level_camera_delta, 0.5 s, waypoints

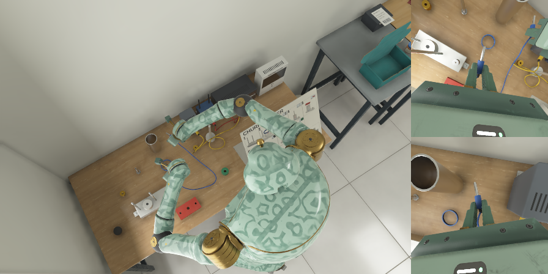R -234 1535 632, -32 92 22, 57 1 82, 12. L -225 1458 429, -27 94 23, 64 -1 77, 12. Base. Camera 1624, -5 92 38, 100 5 0

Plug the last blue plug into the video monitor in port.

R504358512483494510488 L455356386496467489488 B500500500
